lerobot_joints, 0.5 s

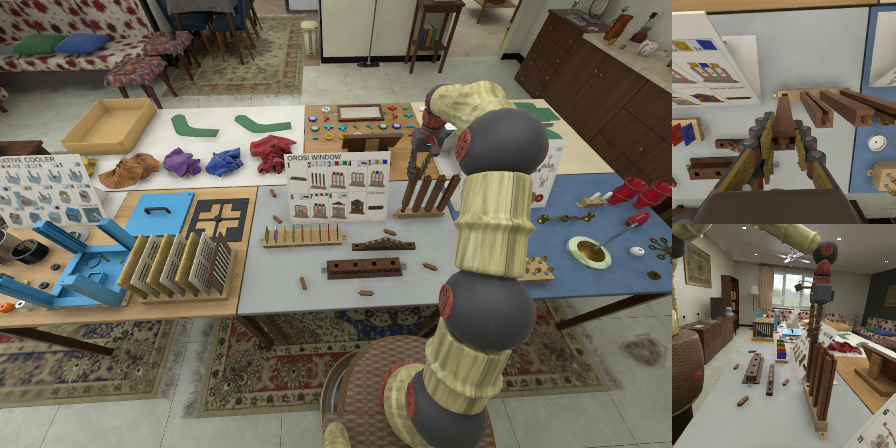R joints 8 32 16 68 0 64 -11, 700 -91 261, 0 0 -100, 7 -100 0, 23. Torso joints 230. Base. Camera 6 194 915, 58 1 -82, 1 -100 0
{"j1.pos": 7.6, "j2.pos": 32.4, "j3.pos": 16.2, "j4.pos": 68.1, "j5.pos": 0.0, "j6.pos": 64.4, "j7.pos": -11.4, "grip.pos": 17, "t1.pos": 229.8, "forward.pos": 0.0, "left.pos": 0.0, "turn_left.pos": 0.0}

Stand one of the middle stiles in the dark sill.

{"j1.pos": 3.3, "j2.pos": 14.3, "j3.pos": 20.7, "j4.pos": 85.9, "j5.pos": 0.0, "j6.pos": 60.4, "j7.pos": -7.1, "grip.pos": 0, "t1.pos": 229.8, "forward.pos": 0.0, "left.pos": 0.1, "turn_left.pos": 0.0}
